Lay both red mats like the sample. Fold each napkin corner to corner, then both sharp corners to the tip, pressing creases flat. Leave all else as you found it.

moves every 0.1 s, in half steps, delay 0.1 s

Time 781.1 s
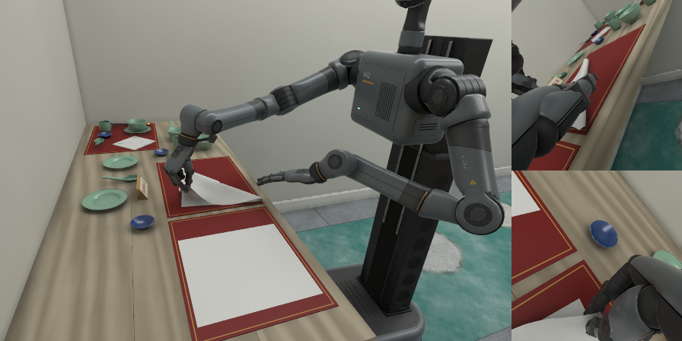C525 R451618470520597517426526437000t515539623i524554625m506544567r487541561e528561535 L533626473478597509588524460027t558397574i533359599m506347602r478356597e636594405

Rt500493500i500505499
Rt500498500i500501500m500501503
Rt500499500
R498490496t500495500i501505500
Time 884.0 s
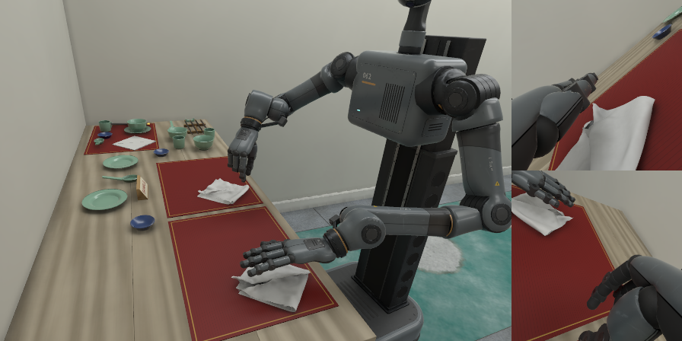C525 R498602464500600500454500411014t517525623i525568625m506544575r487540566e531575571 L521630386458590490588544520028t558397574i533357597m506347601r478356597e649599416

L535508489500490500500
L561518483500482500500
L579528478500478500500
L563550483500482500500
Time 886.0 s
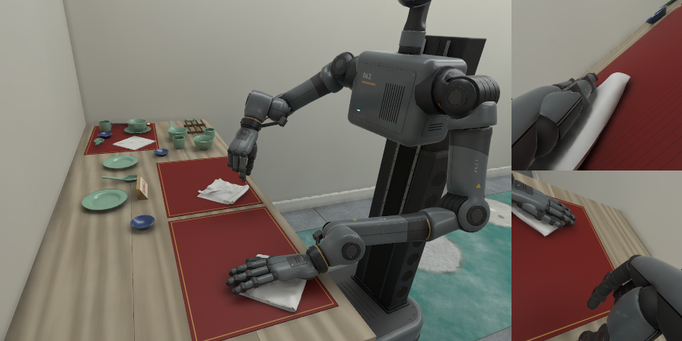C525 R498602464500600500454500411014t517525623i525568625m506544575r487540566e531575571 L513644386458590489588543521028t558397574i533357597m506347601r478356597e639602422

L499470498
L500442500
L502428499
L500438500
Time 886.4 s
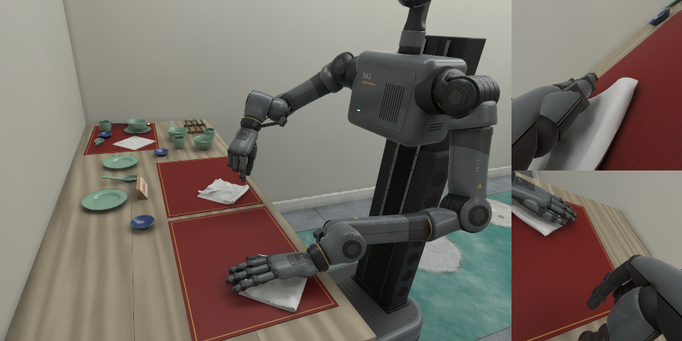C525 R498602464500600500454500411014t517525623i525568625m506544575r487540566e531575571 L513639386458590489588543521028t558397574i533357597m506347601r478356597e640602420

L500454500
L498476501
L500492500
hold
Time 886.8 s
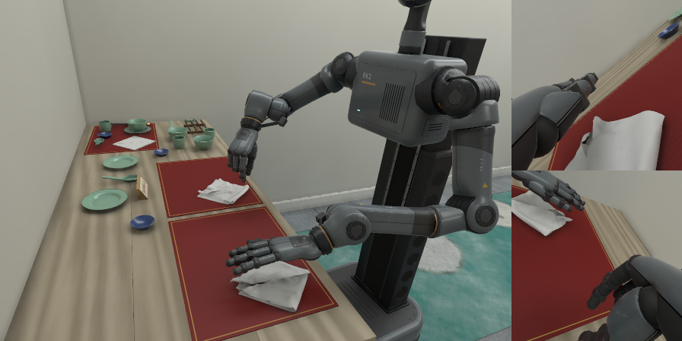C525 R498602464500600500454500411014t517525623i525568625m506544575r487540566e531575571 L513629386458590489588543522028t558397574i533357597m506347601r478356597e641600417

hold
L500490500
L500480500
L500464500
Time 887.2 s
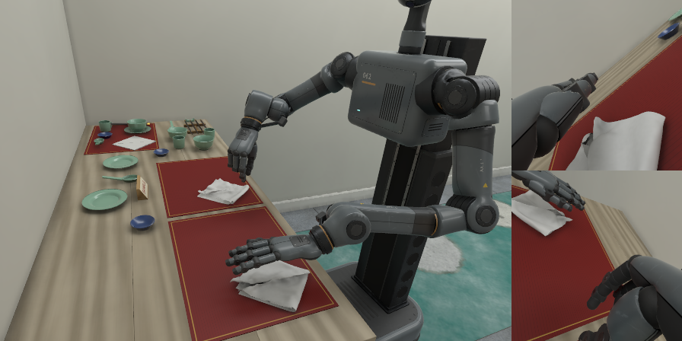C525 R498602464500600500454500411014t517525623i525568625m506544575r487540566e531575571 L513628386458590489588543522028t558397574i533357597m506347601r478356597e641600417

L500454500
L500458500
L502472499
L500486500
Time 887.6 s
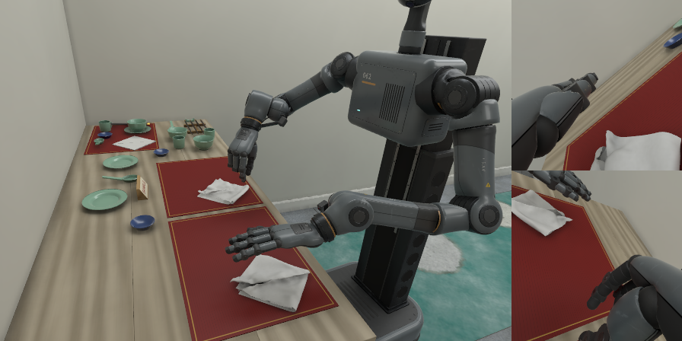C525 R498602464500600500454500411014t517525623i525568625m506544575r487540566e531575571 L513620386458590489587543521028t558397574i533357597m506347601r478356597e641599415

hold
hold
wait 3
Lt510507504i500505505m500506505r500501501
Lt522532520i498516515m500542523r502520515
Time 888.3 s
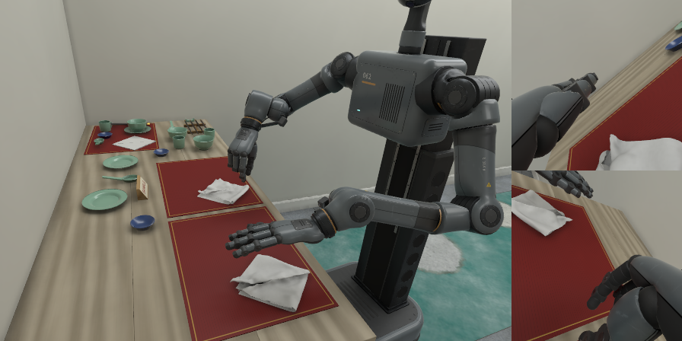C525 R498602464500600500454500411014t517525623i525568625m506544575r487540566e531575571 L513618386458590489588543522028t558397574i533357597m506347601r478356597e641599414

Lt515562538i497527522m500589510r507571519
Lt481585545i497526519m500596473r509598486
Lt443587531i498521512m500565454r506577457
Lt443561513i498514507r502536454
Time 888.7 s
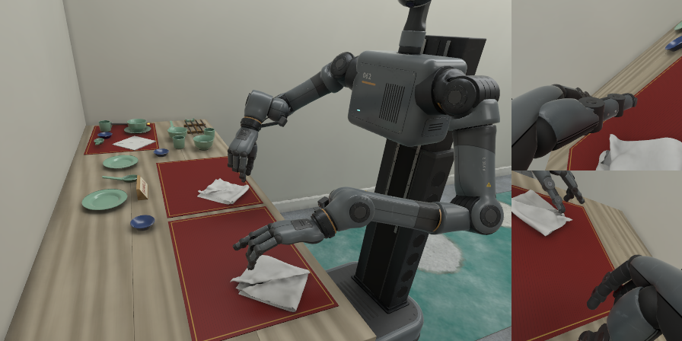C525 R498602464500600500454500411014t517525623i525568625m506544575r487540566e531575571 L513618386458590489588543522028t575452609i530381617m506433614r485425616e641599414

Lt463530500i499507503m500505488r500507477
Lt486512497m500501494
Lt495505498r500500495
Rt500498500i500502500 L500498500
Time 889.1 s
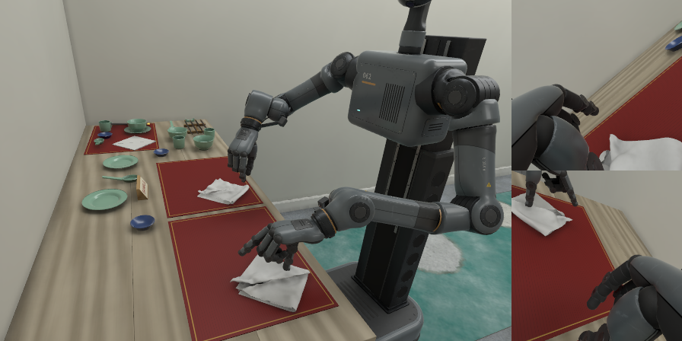C525 R498602464500600500454500411014t517525623i525568625m506544575r487540566e531575571 L513618386458590489588543522069t519510623i529394623m506456578r487460570e641599414

Rt500492500i501508500 L500484500
Rt500487500i501513500 L500466500t500492502i500503501
Rt500484500i501515500 L500458500t499486502i499508502
L500462500t500483501i499511501
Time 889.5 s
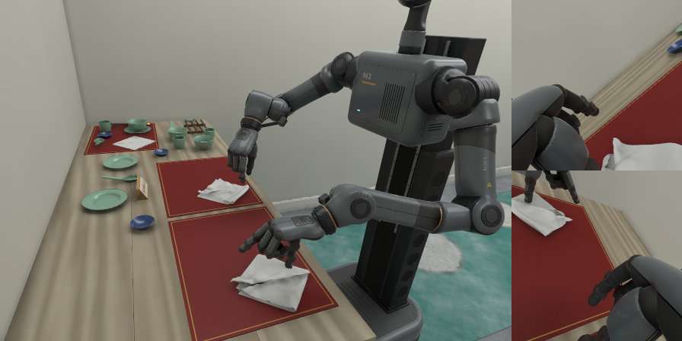C525 R498602464500600500454500411024t517519623i526575625m506544575r487540566e531575571 L513615386458590489587543522070t517512622i529395624m506456575r487460567e641598413

L500476500t500488500i499512500
Lt500497500i499510500
Lt500497500i500501500
Lt500493500i500504500m500500499
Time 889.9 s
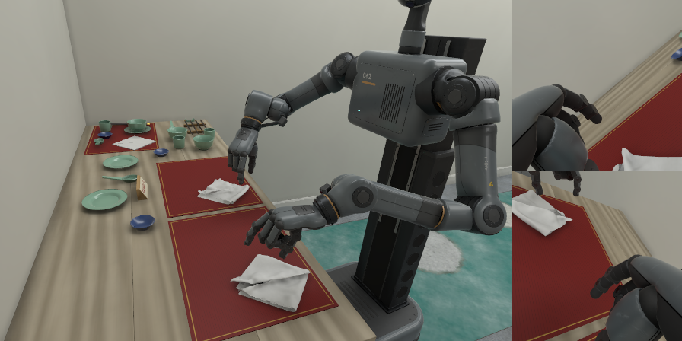C525 R498602464500600500454500411040t517507623i527585625m506544575r487540566e531575571 L513609386458590489587543522046t517495624i528409625m506456575r487460567e640598411

Lt500497500i500502500
Li500504500 B501500496
Lt500499500i500501500 B503500486
Lt500495500i500505500m500500499r500500499 B506500469
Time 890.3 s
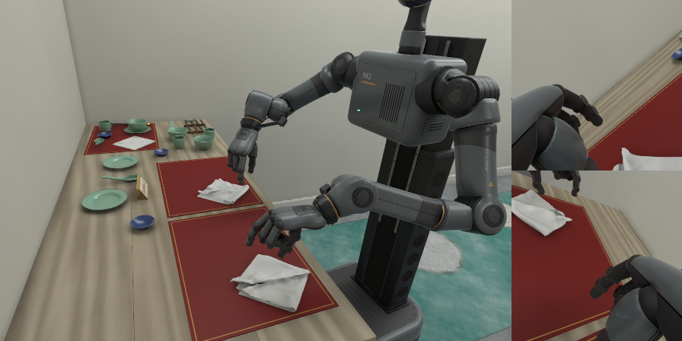C525 R498602464500600500454500411041t517507623i527585625m506544575r487540566e531575571 L513609386458590489588543521041t517492624i527412625m506456574r487460567e640598411

Lt500502500i500499500m500500501r500500501 B509500453
R497502504 L496500505t500498500i500504500m500501500r500500499 B512499440
Lt500503500i500499500m500500501r500500501 B514499433
R499500503 B515499431
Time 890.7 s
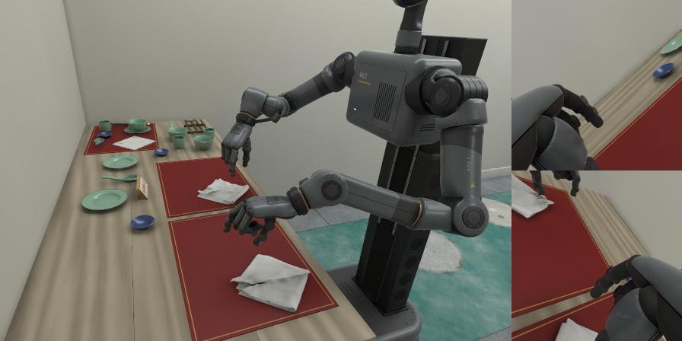C525 R490602479500600500443500418041t517507623i527585625m506544575r487540566e537575581 L496609400457590494589544510039t517491624i527414625m506456575r487460567e625598409

Li500499500 B514499433
B513499437
B511499446
B509500459
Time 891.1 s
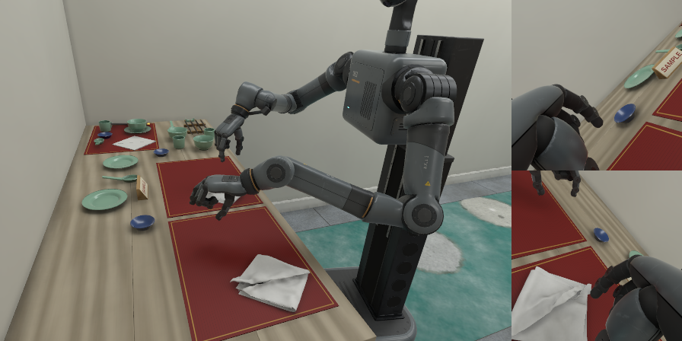C525 R482602506500600500428500431041t517507623i527585625m506544575r487540566e549575596 L471609427457590503590543492040t517492624i527415625m506456575r487460567e600598409

B506500475
R501498497 L503500496
R502498495 L504500494 B507500502
B518500508
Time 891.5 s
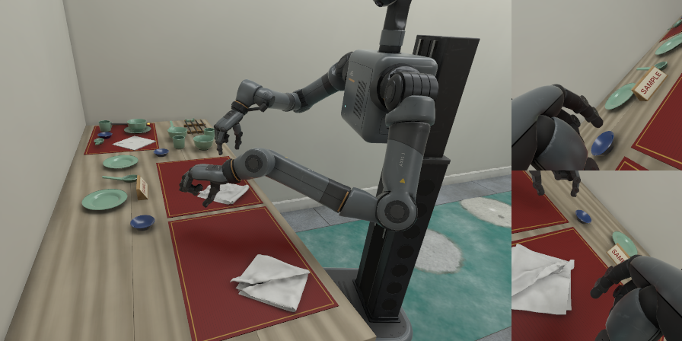C525 R480602518500600500422500438041t517507623i527585625m506544575r487540566e555575601 L463609440457590506589543484040t517492624i527415625m506456575r487460567e589598411

B531500512
R489506501499500498500 B542500515
B552501519
B559501521
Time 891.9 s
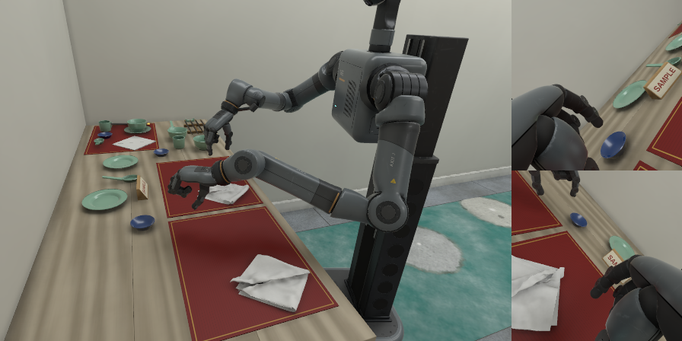C525 R469601513500600500424500436041t517507623i527585625m506544575r487540566e540575599 L453609435457590505589544487040t517492624i527415625m506456575r487460567e580598410

B563501522
R499500498 B564501521
B563501522
L502498499 B561501521
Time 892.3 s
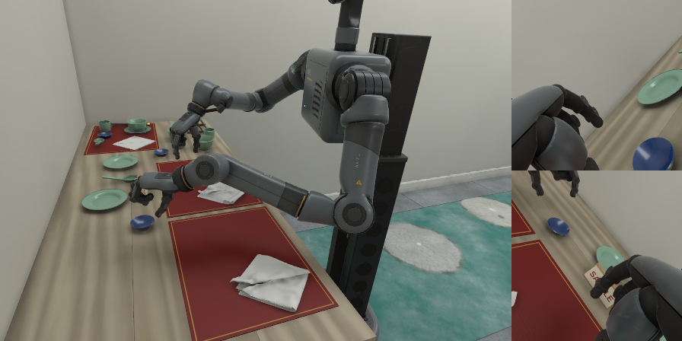C525 R441602502500600500428500431041t517507623i527585625m506544575r487540566e507575592 L431609423457590503590543492040t517492624i527415625m506456575r487460567e559598406

B556501519
L500500500 B547501516
L503498501 B537501512
R505498502 B525500507
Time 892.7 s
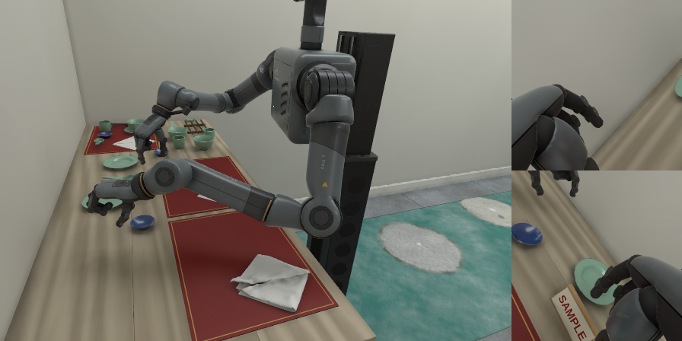C525 R417602490501600500432500427041t517507623i527585625m506544575r487540566e478575585 L411610411457590500590543498040t517492624i527415625m506456575r487460567e541598402

B513500503
hold
hold
hold
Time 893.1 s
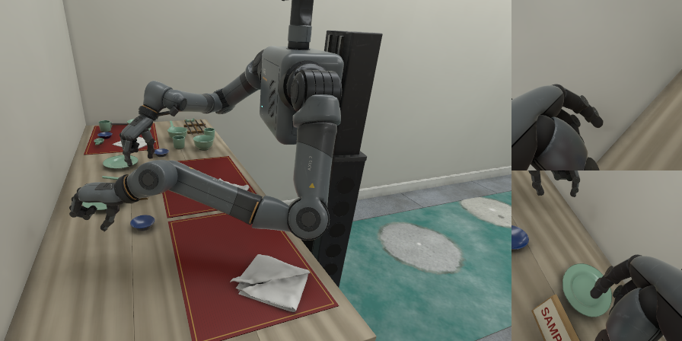C525 R410602487501600500433500425041t517507623i527585625m506544575r487540566e470575582 L406610407457590499590543499040t517492624i527415625m506456575r487460567e535598400

hold
hold
hold
hold
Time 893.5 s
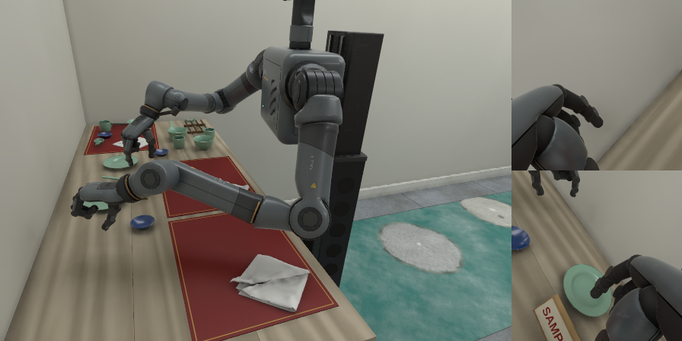C525 R411602487500600500433500426041t517507623i527585625m506544575r487540566e470575582 L406609408457590499590543499040t517492624i527415625m506456575r487460567e535598401

hold
hold
hold
Le501488479
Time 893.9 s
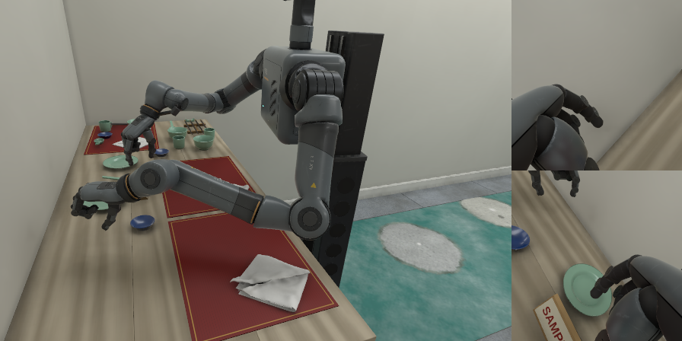C525 R411602487500600500433500426041t517507623i527585625m506544575r487540566e470575582 L406609408457590499590543499040t517492624i527415625m506456575r487460567e535598401

Le501470450
Le500456433
Le497450432
L500500500e494446436
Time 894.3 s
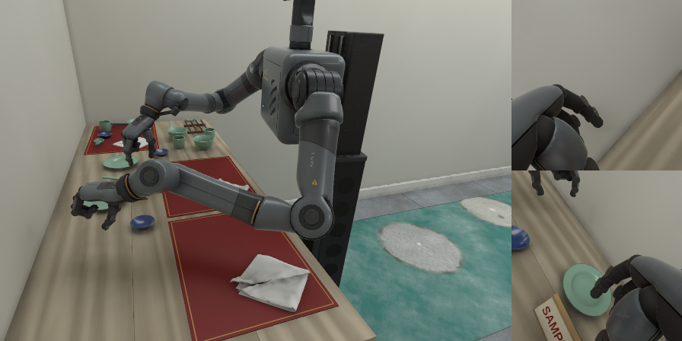C525 R411602487500600499433500426041t517507623i527585625m506544575r487540566e470575582 L406609408457590499590543499040t517492624i527415625m506456575r487460567e536592392

Le491444442
Le489442447
Le487440453
L502502499e488450463
